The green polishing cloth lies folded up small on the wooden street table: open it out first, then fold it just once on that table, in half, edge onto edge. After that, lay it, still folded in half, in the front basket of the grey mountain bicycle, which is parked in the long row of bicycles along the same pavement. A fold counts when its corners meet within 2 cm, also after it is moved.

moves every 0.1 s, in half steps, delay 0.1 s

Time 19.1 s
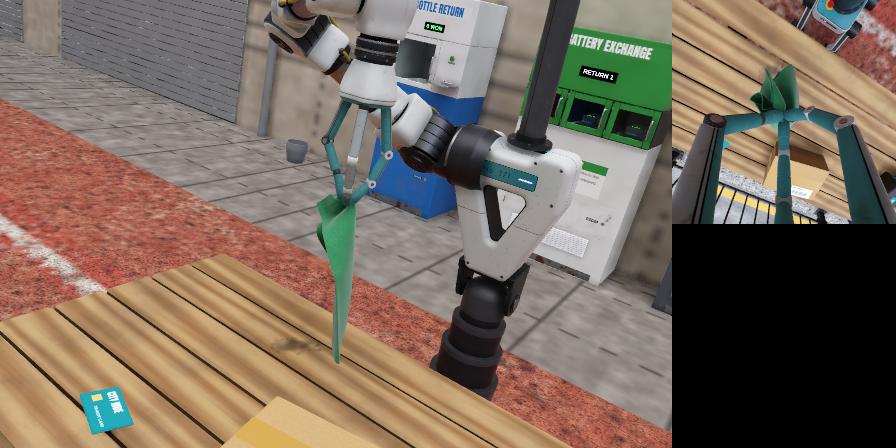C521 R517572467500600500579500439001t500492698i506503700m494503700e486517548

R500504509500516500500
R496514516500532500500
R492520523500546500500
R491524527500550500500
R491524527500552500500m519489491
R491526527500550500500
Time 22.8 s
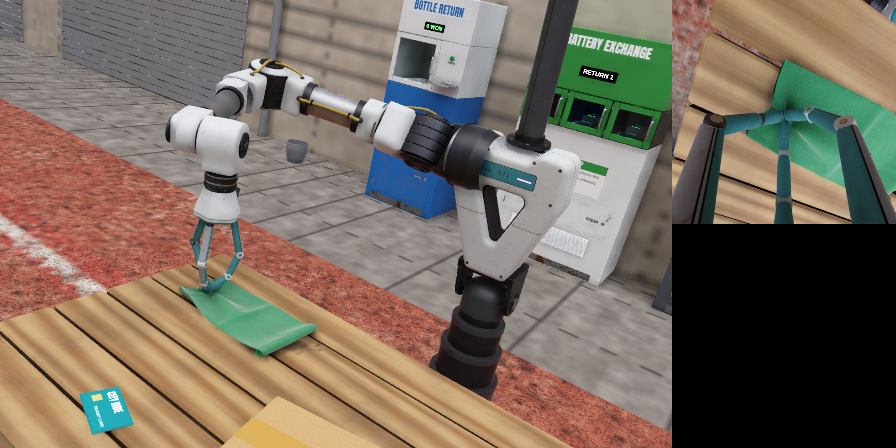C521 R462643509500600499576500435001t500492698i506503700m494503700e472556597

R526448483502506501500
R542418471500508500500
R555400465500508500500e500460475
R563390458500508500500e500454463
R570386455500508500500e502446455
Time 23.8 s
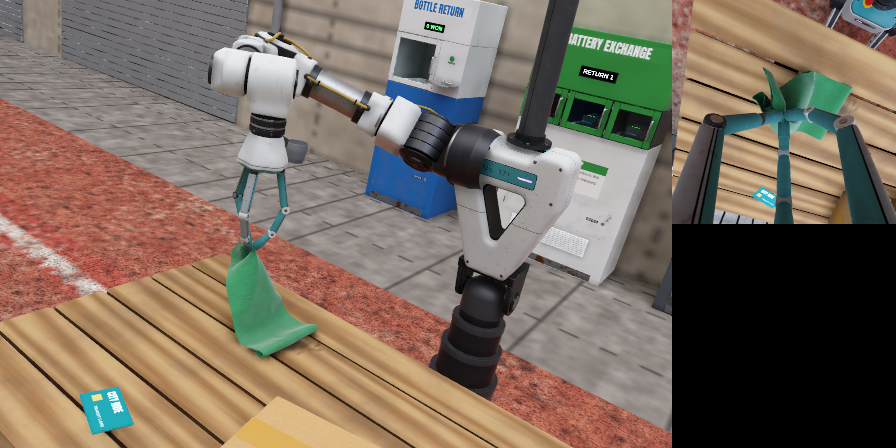C521 R484607493500600500568500427001t500492698i506503700m494503700e473538581

R586400438500508500500
R591406437500508500500e526434427
R596412433500510500500
R600420430500510500500
R602426427
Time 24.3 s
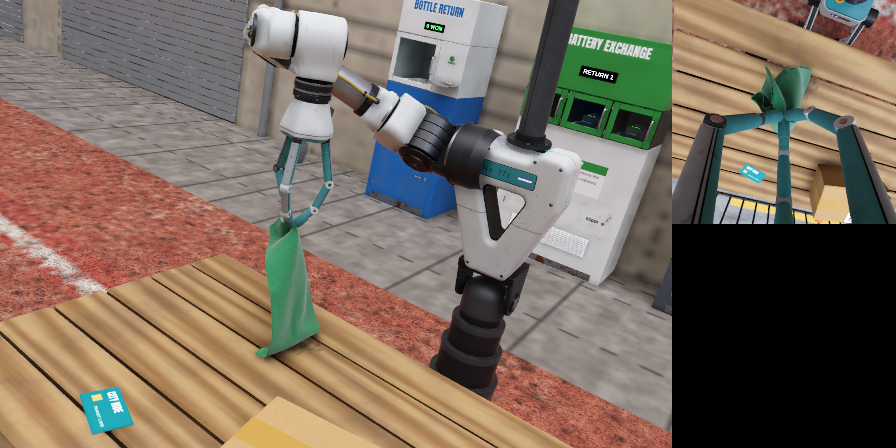C521 R501589480500600500564501423001t500492698i506503700m494503700e478525565

R602434427498506499500
R598444429498506499500
R586454438
R573466449
R548478468
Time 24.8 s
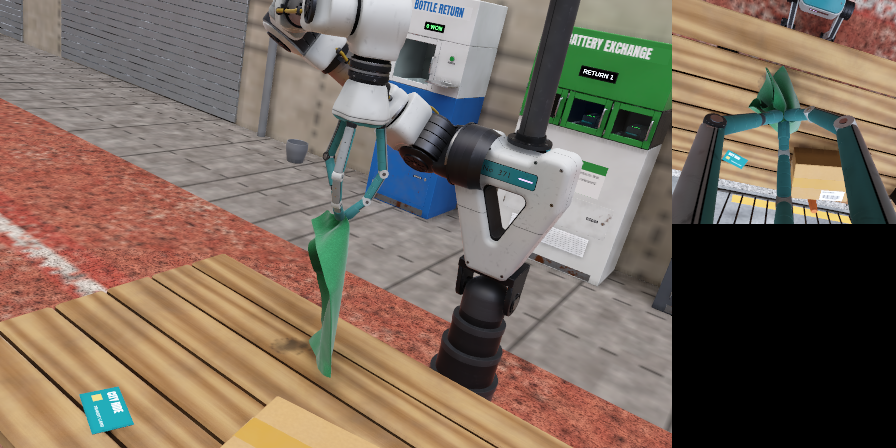C521 R519578467500600500561500421001t500492698i506503700m494503700e486516549

hold
hold
hold
hold
hold
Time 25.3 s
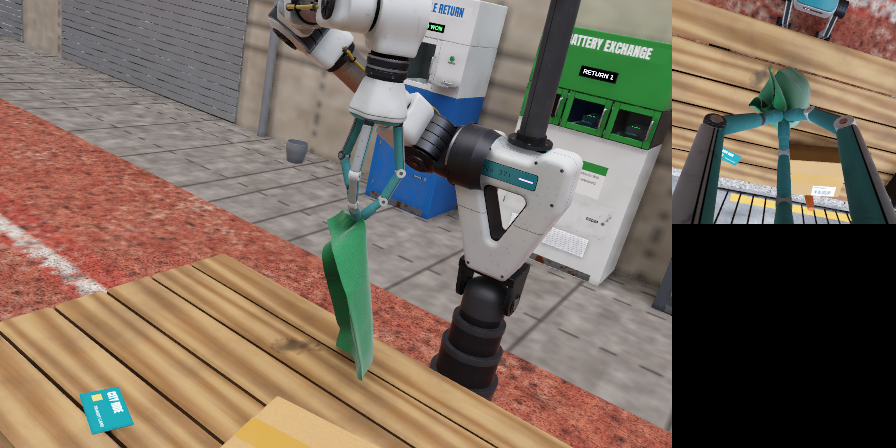C521 R522577465500600500561500421001t500492698i506503700m494503700e487515546

hold
hold
hold
hold
hold
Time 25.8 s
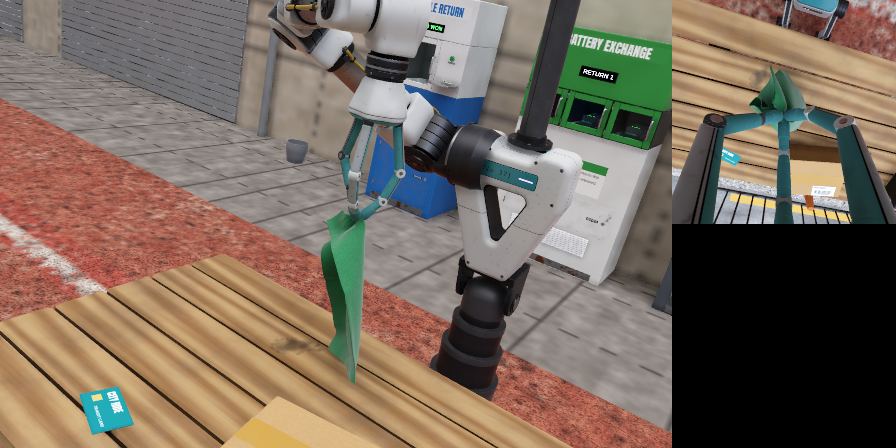C521 R522577465500600500561500421001t500492698i506503700m494503700e487515546

hold
hold
hold
hold
hold
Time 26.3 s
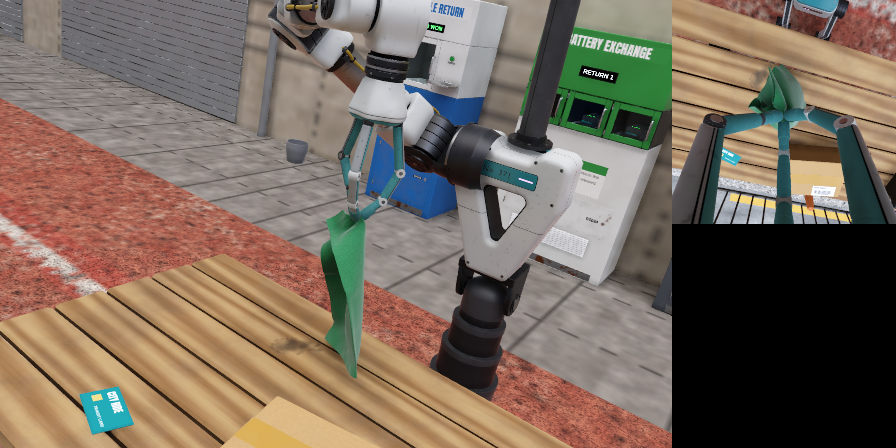C521 R522577465500600500561500421001t500492698i506503700m494503700e487515546

hold
hold
hold
hold
hold
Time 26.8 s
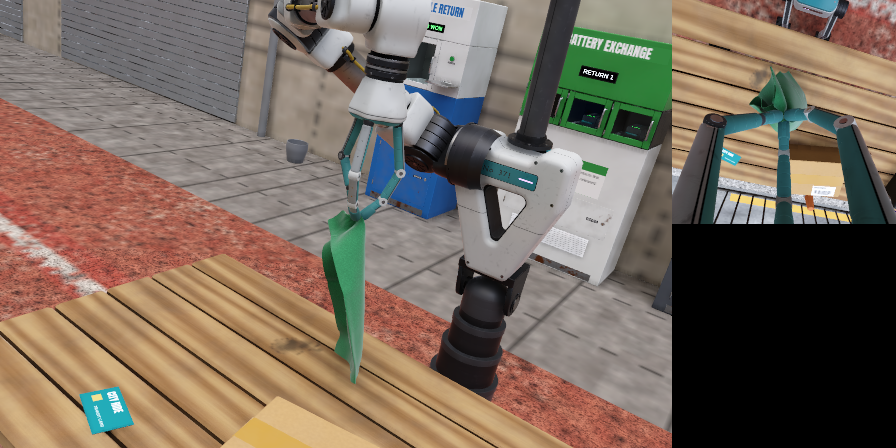C521 R522577465500600500561500421001t500492698i506503700m494503700e487515546

hold
hold
hold
hold
hold
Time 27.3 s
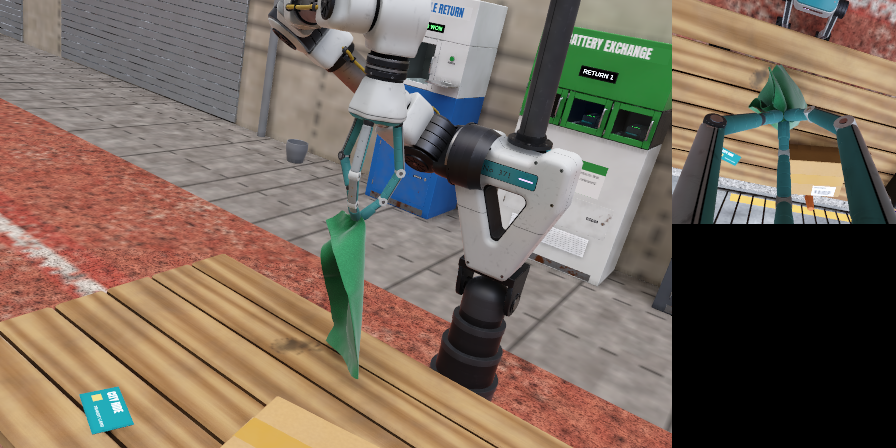C521 R522577465500600500561500421001t500492698i506503700m494503700e487515546

hold
hold
hold
hold
hold
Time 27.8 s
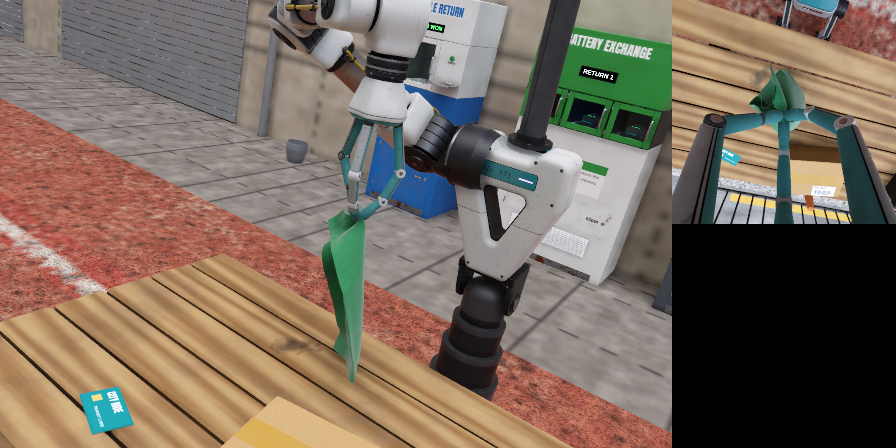C521 R522577465500600500561500421001t500492698i506503700m494503700e487515546

hold
hold
hold
hold
hold
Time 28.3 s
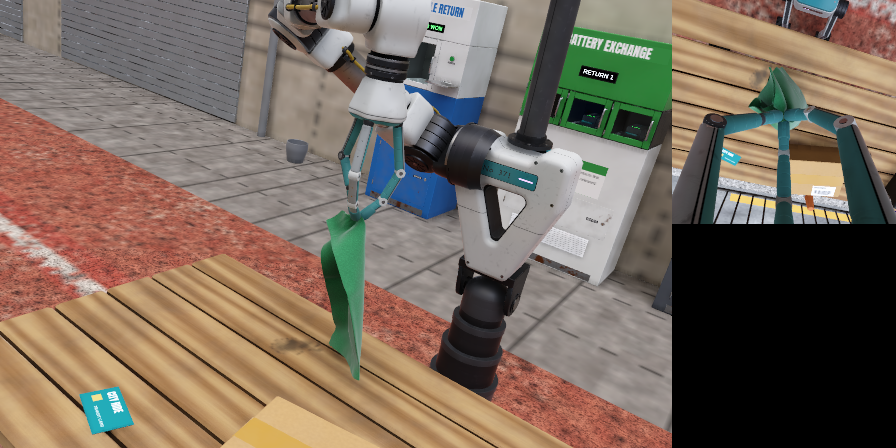C521 R522577465500600500561500421001t500492698i506503700m494503700e487515546

hold
hold
hold
hold
hold
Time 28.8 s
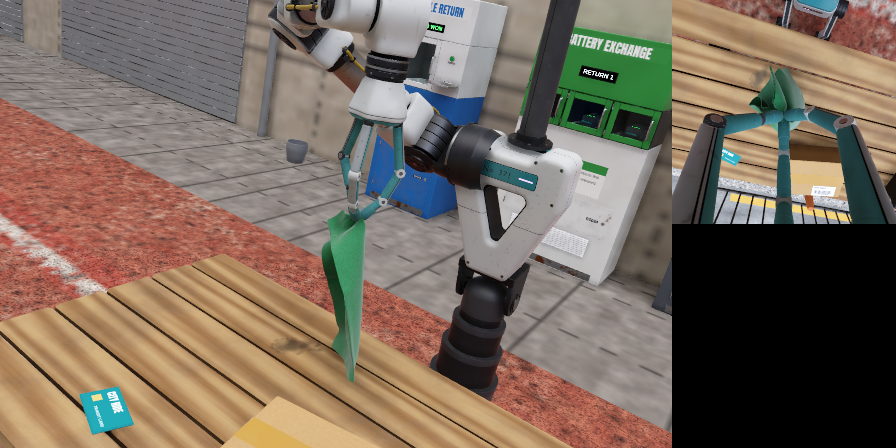C521 R522577465500600500561500421001t500492698i506503700m494503700e487515546

hold
hold
hold
hold
hold
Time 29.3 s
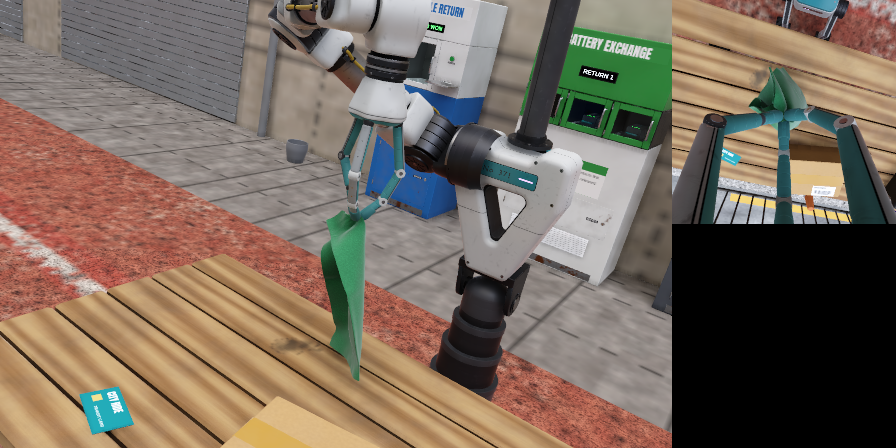C521 R522577465500600500561500421001t500492698i506503700m494503700e487515546

hold
hold
hold
hold
hold
